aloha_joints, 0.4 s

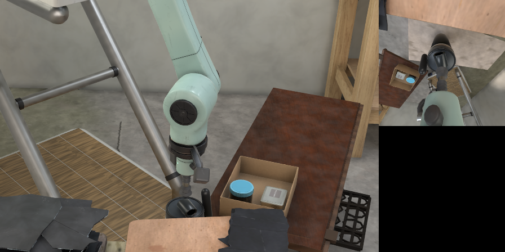R joints 29 76 20 92 -55 25 -136, 810 -255 248, -3 0 -100, -26 -97 1, 40. Camera 1446 -870 909, -62 60 -50, 69 72 2
[0.511, 1.320, 0.347, 1.608, -0.966, 0.429, -2.371, 1.00]

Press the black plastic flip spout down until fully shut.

[0.061, 1.228, -0.248, 1.873, -0.823, -0.274, -2.167, 1.00]
